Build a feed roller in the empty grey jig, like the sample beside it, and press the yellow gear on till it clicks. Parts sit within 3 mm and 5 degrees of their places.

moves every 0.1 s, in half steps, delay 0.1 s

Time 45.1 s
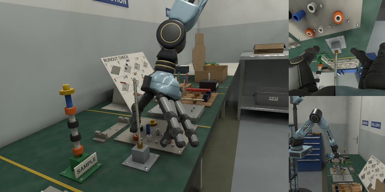C516 R497557370474593473570499429093t500435676i530625657m500552678r470624657e583400400

R521492521511488485500t500509500m500488500e477472468
R519494520513488486500t500509500m500489500e475474469
R519496520513486486500t500510500m500495500
R520500518513486486500t500510500m500496500
R520500518513488486500t500510500
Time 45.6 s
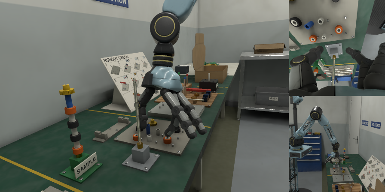C516 R502556375487597480577498437069t500446676i530625657m500539678r470624657e579395394

R518502517515488487500t500510500
R517504516515488487500t500506500
R517506515512488488500t500502499i500498502m500494499r500498502
R514504513511490490500t500501500i500501500m500499500r500501500
R513504510509492491500t500504500
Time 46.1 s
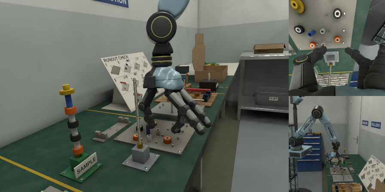C516 R507557379499600491584496445056t500456676i530624657m500535678r470624658e572391387

R511504509508494493500t500502500i500499500m500499500r500500499
R507504508507496494500t500505499i500497503m500494499r500497503
R506502505504496495500t500502500i500501499m500501500r500501499
R502500501503498497500t500503500i500505496r500505496
Ri500504496r500504496
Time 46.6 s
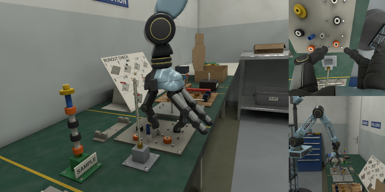C516 R509558382504600496586494449051t500460676i530623659m500535678r470623659e568390384

Rt500501500i500502498r500502498
hold
Rm500501500
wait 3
R502514501t500503500m500497500
R502528501t500505500m500495500
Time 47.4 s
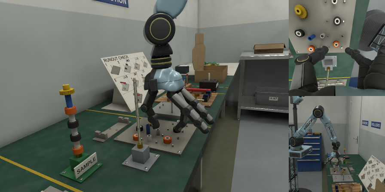C516 R509558382505600497586495449052t500461676i530625657m500537678r470625657e567390383

R500538500
R499540497t500505500m500495500
R500534500t500505500m500495500
R500526500t500505500
R502514501t500505500m500495500
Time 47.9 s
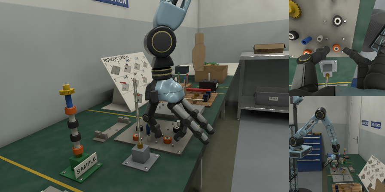C516 R509566381505600497586494449040t500467676i530625657m500530678r470625657e561395386

Rt500504500m500496500
Rt500504500m500496500
Rt500504500m500496500
Rt500504500m500496500
Rt500504500m500496500
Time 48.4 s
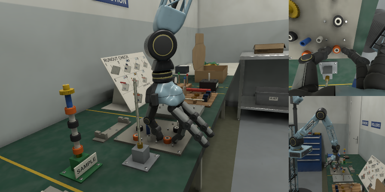C516 R509568382504600497586495449028t500473675i530625657m500523678r470625657e560396386

Rt500504500m500496500
Rt500504500m500496500
Rt500501500m500498499
Rt500503499i500497503m500494498r500497503
R501500498t500506498i500493506m500490496r500493506
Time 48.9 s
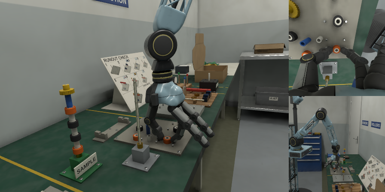C516 R509568382504600497586495449023t500475676i530625657m500521678r470625657e560396386

R501480498t500507498i500493506m500489496r500493506
R498452499t500508498i500492506r500492506
R494418495500504500500i500492506r500492506
R486396487498508499500t500507498i500492506r500492506
R477380478498514499500i500492505r500492505
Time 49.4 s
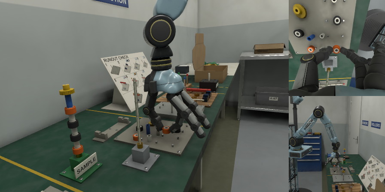C516 R508553380504600497584495447020t500476676i530613667m500519677r470613667e569387381

R472374474498518499500i500492505r500492505
R469370471500520500500i500492505r500492505
R468372470500520500500i500492505r500492505
R463376465498522499500
R457382460498526499500
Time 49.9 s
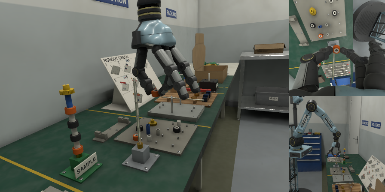C516 R500520373504600497574495433020t500476675i530601674m500519677r470601674e582372362

R450394455498528499500
R449410453498528499500
R457438460498524499500
R469462472498516499500
R484482486500508500500
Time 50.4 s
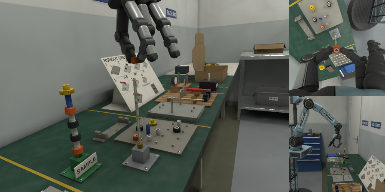C516 R489500363504600496558494418020t500476676i530600675m500519677r470600675e582367350

hold
hold
hold
hold
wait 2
R500520500
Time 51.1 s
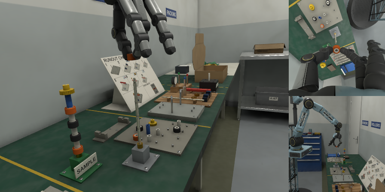C516 R488499362503600496557495418020t500476676i530600675m500519677r470600675e582367350

R500542500
R499552502
R499548502
R503540499499500502500
R502536501498500504500
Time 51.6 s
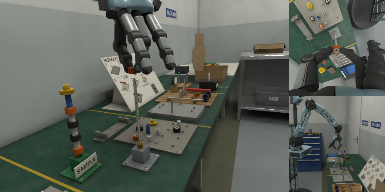C516 R488510362503600496557494418020t500476676i530600675m500519677r470599675e577370356

R504542502492500512500
R504552502486500520500
R506564505480500528500
R506572505478500534500
R506572505477500536500e543548599
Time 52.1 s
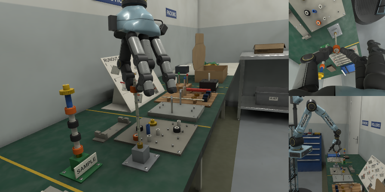C516 R489521362491599487557494418020t500476675i530600675m500519677r470599675e580374365

R507566503478500534500e544560606
R505564502480502530500
R503566503484502526500
R503570503487500518500
R502572501493500510500
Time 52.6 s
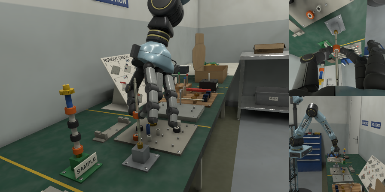C516 R489539363466589470558495419020t500476675i530600675m500519677r470599675e589390391

R500570500
R499562497e475546535
R501544498e483536527
R502522501e492518512
R500504500e496502500
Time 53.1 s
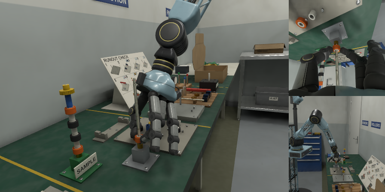C516 R489555363462586467558495419020t500476675i530600675m500519677r470599675e586405405

Re499498497
hold
hold
hold
R500502500t500504499m500495499
Rt500501500m500499500
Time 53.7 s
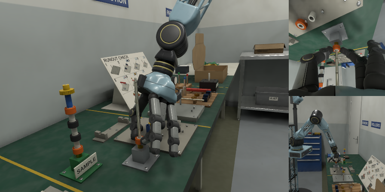C516 R489556363462587467558495419020t500476676i530600675m500519677r470599675e585405405

R500502500t500499500m500501500
R502500501
R514498508502504495500t500499500
R528494520505510489500t500499500m500501500
R544490538510520478500t500495500m500504500
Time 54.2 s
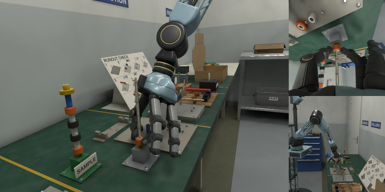C516 R490556363463587468557495418024t500474676i530600675m500521678r470599675e585404404

R551488556514528469500t500492500i500512492m500509500r500512492
R539488577515532463500i500518488m500509500r500518488e444432411
R524494592515534458500t500496500i500519487r500519487e437460431
R512504598513532458500i500514490r500514489e429488454
R508512589511530461500i500508493r500508493e427506471
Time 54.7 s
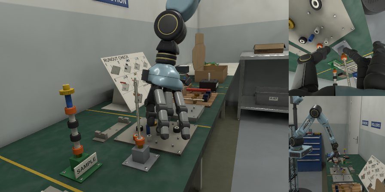C516 R501554380482597484535492407040t500467676i530615665m500530678r470615665e576389387

R505514566509522471500i500505496r500505496e439512485
R503512546507514481500e455512493
R503506523504508491500r500502499e474506495
hold
hold
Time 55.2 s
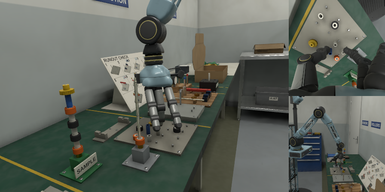C516 R503557395501600491516491402041t500467676i530624657m500531678r470624657e564391384

hold
Rr500502498
R500500500
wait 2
R500514500t500504500m500497500r500502498
R500528500t500505500m500495500
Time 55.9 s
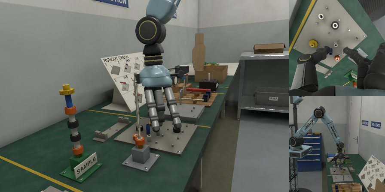C516 R502557395501600492516492402041t500467676i530624657m500531678r470623659e563392384

R500538500t500505500
R500538500t500505500m500495500
R500534500t500505500m500495500
R500528500t500505500
R500514500500500500500t500505500m500495500
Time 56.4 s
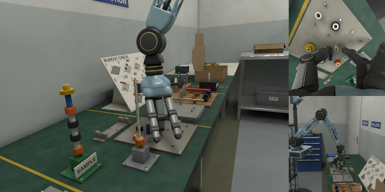C516 R502566395501600492516492402028t500473676i530624657m500525678r470622659e559397387

Rt500505500m500496500
Rt500505500m500495500
Rt500505500m500495500
Rt500505500m500495500
R500500500t500505500m500495500
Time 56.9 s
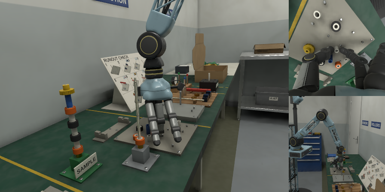C516 R502568395501600492516492402014t500480676i530624657m500518678r470622659e558398388

Rt500501500m500499500
Rt500503499i500499501m500494498r500501499
Rt500505497i500495504m500490495r500497502
Rt500507497i500492507m500488495r500493506
R500496500i500493506r500492506
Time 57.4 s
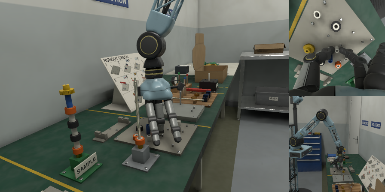C516 R502568395501600492516492402010t500483676i530623659m500516678r470620661e558398388

R500476500t500508497i500492506m500489496r500494504
R501448498500498500500i500491506r500495503
R498416490500494500500i500493505r500493504
R493394481500488500500i500492505r500492505
R487378474500480500500i500492505r500492505
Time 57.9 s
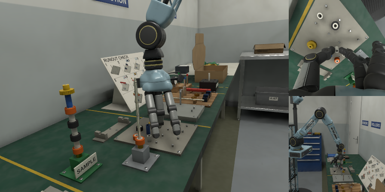C516 R502558395501600492518492402009t500483676i530610668m500515677r470609669e563392384

R485370467498474499500r500493504
R479372455498472499500i500495503r500496502
R475378444498474499500e536448426
R469390433498474499500r500498501e525454426
R465400422498476499500e519462434
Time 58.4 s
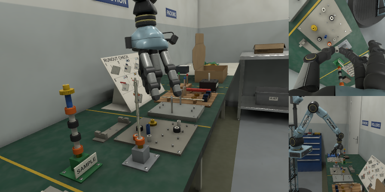C516 R498526385503600493538492408009t500483676i530601674m500515677r470599675e577376367

R463414417498478499500
R463428417498480499500
R470448431500484500500
R478466452500490500500
R490482478
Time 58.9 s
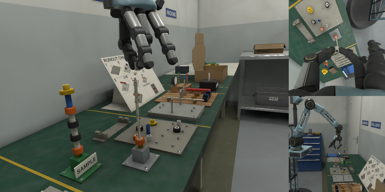C516 R490505365504600494555492417009t500483675i530601674m500515677r470598675e580368352

R496494494498498499500
hold
hold
R500500500
hold
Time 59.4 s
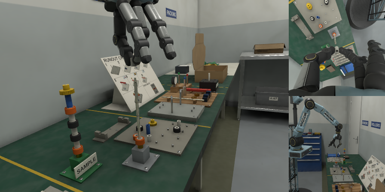C516 R488503362505600493556492418009t500483675i530601674m500515677r470598675e580368351

hold
R499520502
R499538502
R499542502
R501534503499500502500
R502534501498500505500
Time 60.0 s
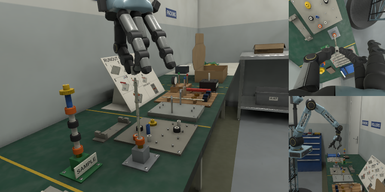C516 R488509362505600493556491418009t500483675i530601674m500515677r470598675e577370355

R501542503493500510500
R503556503486500520500
R506566505480500528500
R509574504478500534500
R506574505477500536500
